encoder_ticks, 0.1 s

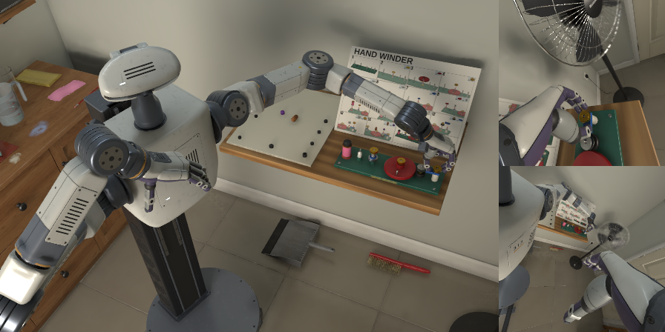R joints -67 130 126 118 -49 89 -172, 298 -118 458, -1 0 -100, 18 98 0, 96, tips 15 -12 123, 21 106 124, 4 106 125, -13 107 122, -28 104 102. L joints 24 83 -33 82 57 -54 51, 504 665 66, -1 0 -100, -72 -69 1, 31, tips 15 -24 124, 24 -70 126, 6 -70 126, -10 -40 66, -21 -39 60. Torso joints 695. Base. Camera 935 -439 1186, -55 46 -70, 70 71 -9
1291,3524,3483,3392,1496,3056,89,96,15,-12,123,21,106,124,4,106,125,-13,107,122,-28,104,102,2323,2995,1674,2982,2697,1430,2623,31,15,-24,124,24,-70,126,6,-70,126,-10,-40,66,-21,-39,60,695,0,0,2048

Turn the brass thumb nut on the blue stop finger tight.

1290,3524,3482,3392,1495,3056,88,96,15,-12,123,21,106,124,4,106,125,-13,107,122,-28,104,102,2409,2887,1684,2966,2507,1160,2912,32,15,-24,124,24,-71,126,6,-70,126,-10,-40,66,-21,-39,60,695,0,0,2048
